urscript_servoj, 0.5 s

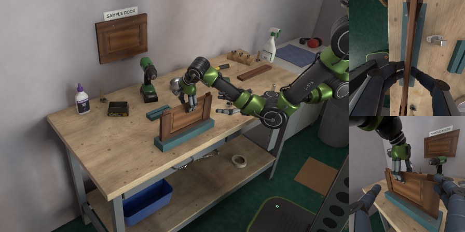R joints -52 -1 91 91 -14 -2, 484 235 1104, 90 44 0, 44 -90 0, 110, tips 0 -64 146, 12 63 146, -12 63 146. L joints 13 19 96 17 -84 155, 604 315 1061, -8 0 -100, 96 -26 -8, 5, tips 0 13 145, 12 -10 146, -12 -10 147. Torso joints 778. Base. Camera -10 1286 1859, 46 -66 -59, -80 -60 4
servoj([-0.9054, -0.0156, 1.5803, 1.5953, -0.2442, -0.0299]) # right
rq_move(32) # right
set_thumb([0.000, -0.064, 0.146]) # right
set_index([0.012, 0.063, 0.146]) # right
set_middle([-0.012, 0.063, 0.146]) # right
servoj([0.2322, 0.3319, 1.6820, 0.2973, -1.4606, 2.7042]) # left
rq_move(245) # left
set_thumb([0.000, 0.013, 0.145]) # left
set_index([0.012, -0.010, 0.146]) # left
set_middle([-0.012, -0.010, 0.147]) # left
set_torso([0.778])
set_base([0.000, 0.000, 0.0000])

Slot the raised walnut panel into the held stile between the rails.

servoj([-0.9056, -0.0160, 1.5807, 1.5963, -0.2441, -0.0311]) # right
servoj([0.2314, 0.3242, 1.6744, 0.2974, -1.4446, 2.6995]) # left
rq_move(255) # left
set_thumb([0.000, -0.017, 0.129]) # left
set_index([0.012, 0.018, 0.129]) # left
set_middle([-0.012, 0.019, 0.131]) # left
set_base([0.000, 0.000, -0.0002])
